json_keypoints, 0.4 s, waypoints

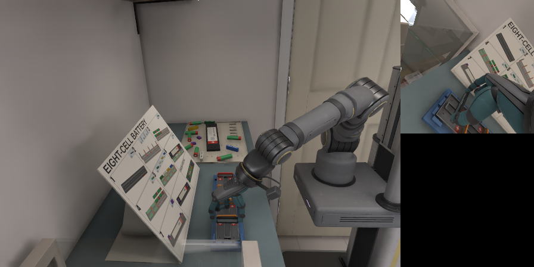R 462 359 939, 0 -1 -100, 100 0 0, 34, tips 14 6 104, 13 68 105, 5 38 53. Base. Camera 461 853 1389, 9 -91 -41, -100 -8 -6
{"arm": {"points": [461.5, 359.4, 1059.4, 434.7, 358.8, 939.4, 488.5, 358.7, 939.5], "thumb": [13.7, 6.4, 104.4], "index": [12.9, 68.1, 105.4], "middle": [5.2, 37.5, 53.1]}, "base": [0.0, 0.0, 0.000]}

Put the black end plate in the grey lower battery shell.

{"arm": {"points": [461.6, 373.6, 1033.9, 442.6, 373.6, 913.8, 481.4, 373.6, 914.0], "thumb": [14.6, 19.3, 103.6], "index": [13.8, 56.5, 104.2], "middle": [5.2, 37.1, 53.4]}}
